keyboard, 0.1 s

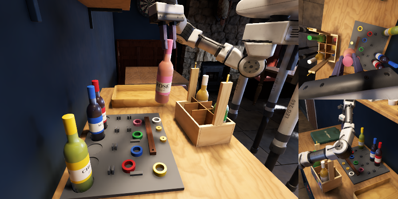R 67 36 543, 12 98 -15, -83 2 -55, 25. Base. Camera 427, 1 40 92, 100 -2 0

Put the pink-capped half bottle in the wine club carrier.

> x25 B -1 -18 0.0
